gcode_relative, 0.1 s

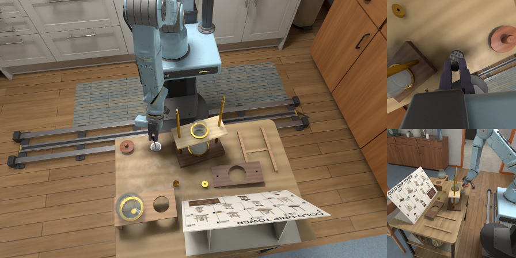R 491 -124 808, 44 -15 -88, -34 -94 0, 13. Base. Camera 1001 -48 1742, -49 8 -87, 15 99 0

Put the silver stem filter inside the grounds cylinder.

G91 G1 X0.0 Y0.0 Z6.0 A0.0 B0.0 C0.0 S7.4
